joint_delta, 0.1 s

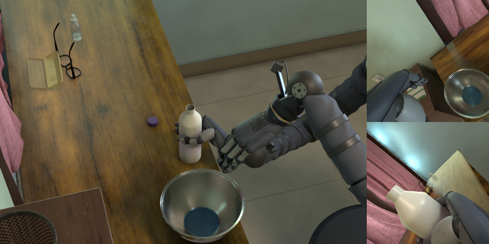R joints 26 13 -27 100 -58 -79 152, 652 -278 115, 99 -14 -2, -14 -99 1, 28, tips 15 20 122, 21 66 124, 4 59 125, -12 65 121, -28 85 110. L joints 113 16 -73 78 74 -100 58, 579 32 353, 0 0 -100, -100 0 0, 96, tips 15 12 123, 21 -106 124, 4 -106 125, -13 -107 122, -28 -104 102. Torso joints 519. Camera 942 829 1419, -18 -65 -74, -96 27 -1

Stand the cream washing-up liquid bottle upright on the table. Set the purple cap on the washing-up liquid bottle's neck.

R500500499499499499500485t501504499i500498500m500499500l500500500 L500500500499500500499500
